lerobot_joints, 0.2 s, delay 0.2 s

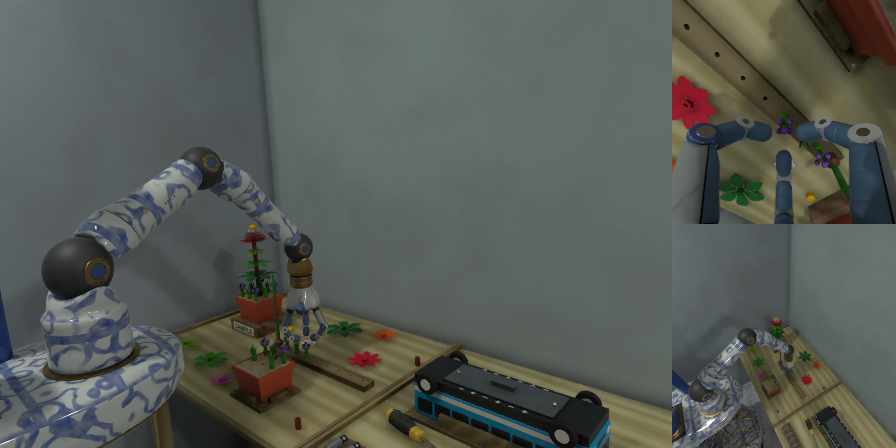R joints -16 58 -18 85 23 40 -118, 587 33 69, 0 -1 -100, -26 96 -1, 30, tips 0 -23 133, 20 12 133, -20 11 133. Torso joints 577. Base. Camera -190 -902 599, 69 70 -18, 70 -71 -6
{"j1.pos": -15.7, "j2.pos": 58.1, "j3.pos": -18.0, "j4.pos": 85.3, "j5.pos": 23.3, "j6.pos": 40.5, "j7.pos": -117.6, "grip.pos": 21, "thumb_x.pos": 0.0, "thumb_y.pos": -23.0, "thumb_z.pos": 132.6, "index_x.pos": 20.0, "index_y.pos": 11.9, "index_z.pos": 132.8, "middle_x.pos": -19.8, "middle_y.pos": 11.3, "middle_z.pos": 132.9, "t1.pos": 576.7, "forward.pos": 0.0, "left.pos": 0.0, "turn_left.pos": 0.0}

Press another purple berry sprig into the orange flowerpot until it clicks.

{"j1.pos": -15.4, "j2.pos": 58.4, "j3.pos": -17.5, "j4.pos": 85.8, "j5.pos": 23.7, "j6.pos": 39.2, "j7.pos": -117.8, "grip.pos": 21, "thumb_x.pos": 0.0, "thumb_y.pos": -23.1, "thumb_z.pos": 132.7, "index_x.pos": 20.1, "index_y.pos": 12.1, "index_z.pos": 132.7, "middle_x.pos": -19.9, "middle_y.pos": 11.3, "middle_z.pos": 132.9, "t1.pos": 576.7, "forward.pos": 0.2, "left.pos": 0.1, "turn_left.pos": 0.0}
